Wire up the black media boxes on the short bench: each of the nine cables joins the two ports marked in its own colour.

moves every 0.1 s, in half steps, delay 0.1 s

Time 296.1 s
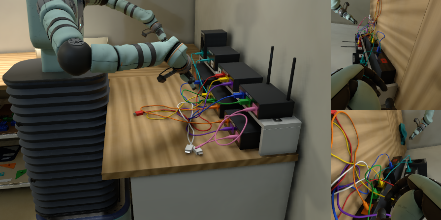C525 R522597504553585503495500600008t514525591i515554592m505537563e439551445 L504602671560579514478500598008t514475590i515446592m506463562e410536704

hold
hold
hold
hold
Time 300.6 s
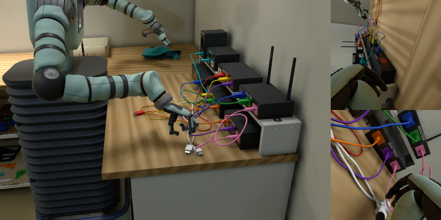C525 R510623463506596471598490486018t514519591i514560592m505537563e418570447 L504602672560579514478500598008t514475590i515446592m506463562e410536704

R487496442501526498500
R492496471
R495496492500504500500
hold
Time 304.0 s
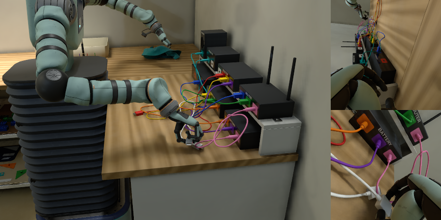C525 R515625458506597478597489479009t515523591i515552592m505537559e420571448 L504602672560579514478500598008t514475590i515446592m506463562e410536704

hold
hold
Rm500500498
hold
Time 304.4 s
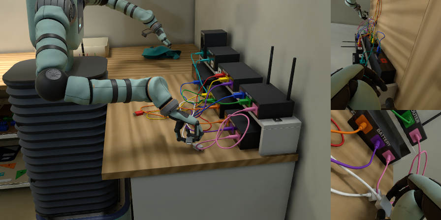C525 R515625458506597478597489479009t515523591i515552592m506537556e420570448 L504602672560579514478500598008t514475590i515446592m506463562e410536704

hold
Rm500500498
hold
R497474501
R497440501
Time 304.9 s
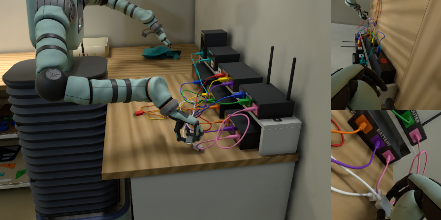C525 R515624458506597478597489479009t515523591i515552592m506537554e420570448 L504602672560579514478500598008t514475590i515446592m506463562e410536704

R499410502500498500500
R500390507500494500500e509434470
R504398534499480502500t501514493i503486492m500501499
R511424571498460503500t501517492i503484490
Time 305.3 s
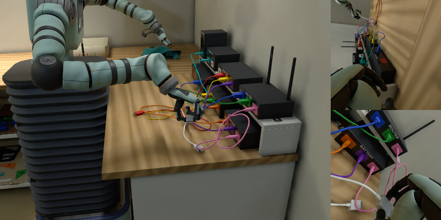C525 R515604459508597477598489483009t515523591i515552592m506537553e421561443 L504602672560579514478500598008t514475590i515446592m506463562e410536704

R517456599498444503500t502519490i504482488
R520478613497436505500t502521488i504480486
R523490617497432505500t503523486i505478484
R521494618496432502500t503526484i505476482
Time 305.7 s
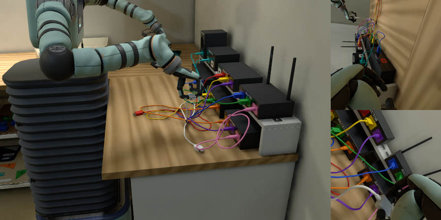C525 R519596481513597479596492525009t515523591i515552592m506538552e428554442 L504602672560579514478500598008t514475590i515446592m506463562e410536704

R521494618497432501500
R519494619497430501500
R519492619496430500500e570522543
R520492620496432500500e575526553
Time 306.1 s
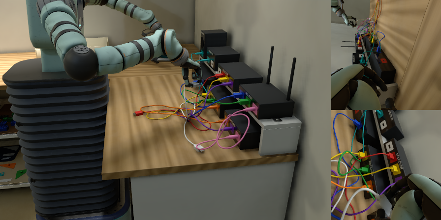C525 R524596507522596484571495570009t515524591i515552592m506538552e441556448 L504602672560579514478500598008t514475590i515446592m506463562e410536704

R521492618496432500500
R520492617497432498500
R520494617497434498500
R523496617498434496500
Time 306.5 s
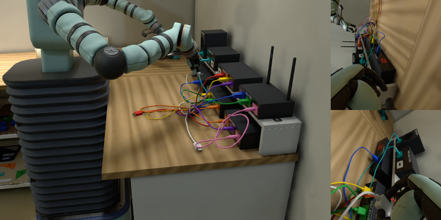C525 R528595534529596493527498596009t514524591i515552593m506538552e458560460 L504602672560579514478500598008t514475590i515446592m506463562e410536704

R538508593498448496500
R558526558499472497500
R562528530501488498500
R553518510
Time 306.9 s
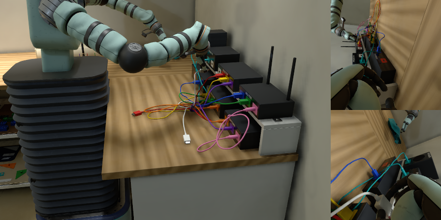C525 R538599552531595502495500600009t514524592i515552593m506538552e472562480 L504602672560579514478500598008t514475590i515446592m506463562e410536704

R533506500
R514498497
hold
hold
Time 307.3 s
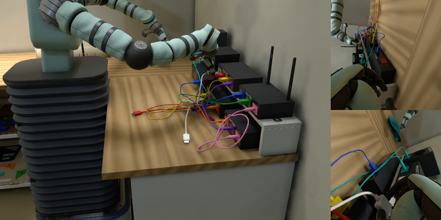C525 R545600553531595502494499600009t514524592i515552593m506538552e475562487 L504602672560579514478500598008t514475590i515446592m506463562e410536704

hold
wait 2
R498496496
hold
hold
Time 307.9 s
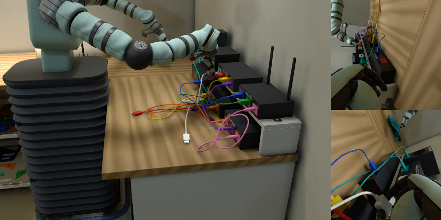C525 R545600553532595502495500600009t514524592i515552593m506538552e475562487 L504602672560579514478500598008t514475590i515446592m506463562e410536704

R499498497
R504498500500500507500
R507498504501500513500
R507498504502500511500
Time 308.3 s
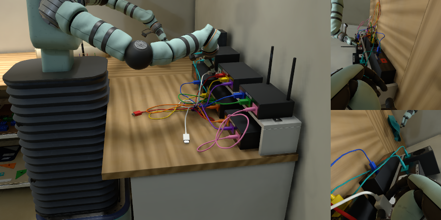C525 R545601553529596502494499600009t514524592i515552593m506538552e476561488 L504602672560579514478500598008t514475590i515446592m506463562e410536704

R505500503503498509500
R503498502501498506500
hold
hold
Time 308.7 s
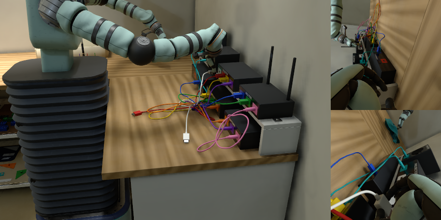C525 R546600553523597503494498600009t515524592i515552593m506538552e478560492 L504602672560579514478500598008t514475590i515446592m506463562e410536704

hold
R503504499500500500500
R507506500498500499500
R507504500498500499500
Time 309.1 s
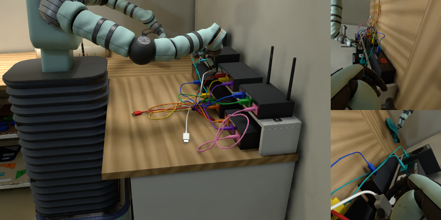C525 R546601554523597503494499600009t515524592i515552593m506538552e478560493 L504602672560579514478500598008t514475590i515446592m506463562e410536704

R507502497
R507500497500500500500
R505498496
R509496497
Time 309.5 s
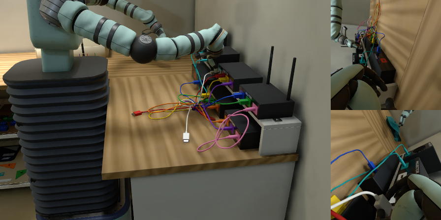C525 R548602555523597501494500600009t515524592i515552593m506538552e479559494 L504602672560579514478500598008t514475590i515446592m506463562e410536704

R511496498
R513496499
R514496500
hold
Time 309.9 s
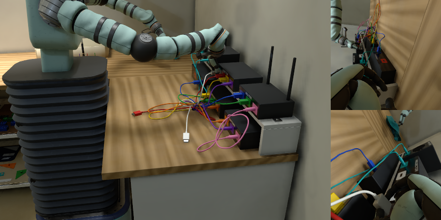C525 R549601554523597501494500600009t517524592i516552593m506538552e480558496 L504602672560579514478500598008t514475590i515446592m506463562e410536704

hold
hold
hold
hold
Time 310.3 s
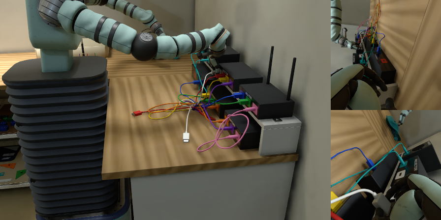C525 R550601555524597502493500600009t518524592i515552593m505538552e480558497 L504602672560579514478500598008t514475590i515446592m506463562e410536704

R502496497t500525485i504478484
R499498494t500512494i502489494
R498498496t500499500i500499500
R498498496i499501500
